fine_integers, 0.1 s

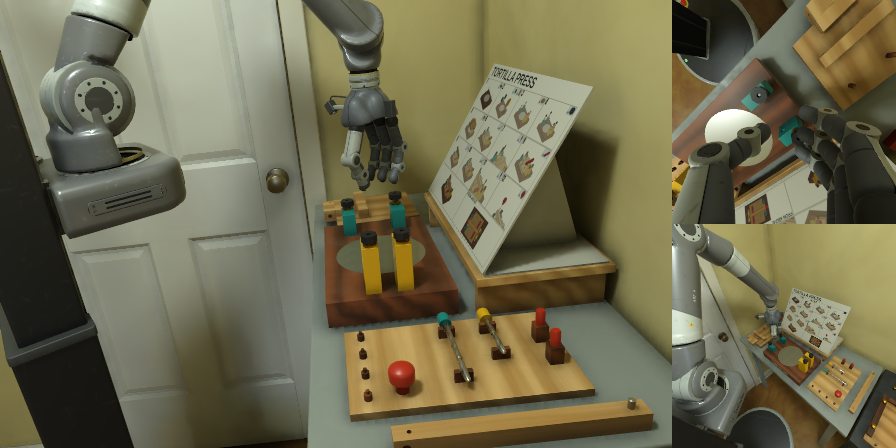R 530 -116 159, 0 0 -100, 98 22 0, 35, tips 0 -30 176, 30 28 178, 0 28 178, -30 28 178. Base. Camera -100 -926 461, 51 78 -36, 81 -58 -11
52974,-11591,15930,19645,24506,-66,3500,0,-3011,17564,3034,2774,17813,0,2818,17800,-3034,2771,17803,0,0,0

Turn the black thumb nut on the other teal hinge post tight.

53432,-11974,16020,15490,27415,-60,3520,0,-3118,17493,3034,2764,17818,0,2791,17797,-3034,2749,17760,9,0,-1
